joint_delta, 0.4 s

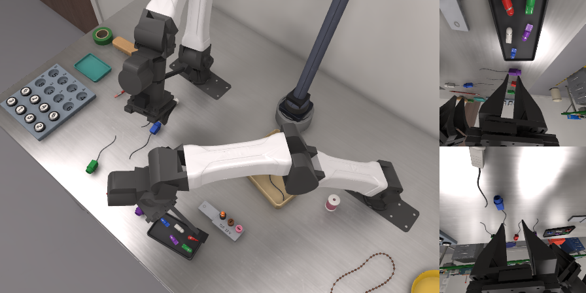R joints 16 -21 132 47 90 2, 277 -236 879, 37 10 -93, -24 97 1, 35. L joints 39 58 30 74 70 -52, 456 -60 869, 0 -45 -90, 100 -7 3, 17. Camera 612 280 1739, -37 -34 -86, -66 75 -1

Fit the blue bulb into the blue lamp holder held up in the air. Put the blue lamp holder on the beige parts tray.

R435524535446492478500 L501500557472500501500
